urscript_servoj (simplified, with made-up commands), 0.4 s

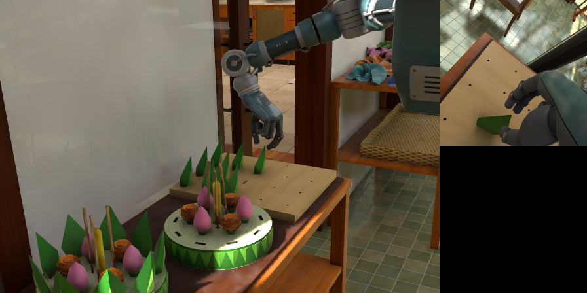R joints 79 45 -101 69 -80 94 23, 520 -303 121, 17 1 -99, -99 0 -17, 25, tips 15 27 125, 24 67 126, 6 67 126, -10 40 66, -21 39 60. Torso joints 822. Base. Camera -67 937 601, 47 -81 -34, -87 -49 -4
servoj([1.3708, 0.7865, -1.7678, 1.2008, -1.3884, 1.6385, 0.3996])
rq_move(188)
set_thumb([0.015, 0.027, 0.125])
set_index([0.024, 0.067, 0.126])
set_middle([0.006, 0.067, 0.126])
set_ring([-0.010, 0.040, 0.066])
set_little([-0.021, 0.039, 0.060])
set_torso([0.822])
set_base([0.000, 0.000, 0.0000])

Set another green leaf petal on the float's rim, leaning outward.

servoj([1.3121, 0.7497, -1.7757, 1.1403, -1.4104, 1.5798, 0.3774])
rq_move(197)
set_thumb([0.015, 0.028, 0.125])
set_index([0.023, 0.065, 0.125])
set_middle([0.006, 0.065, 0.125])
set_ring([-0.010, 0.040, 0.065])
set_base([0.000, 0.000, -0.0002])
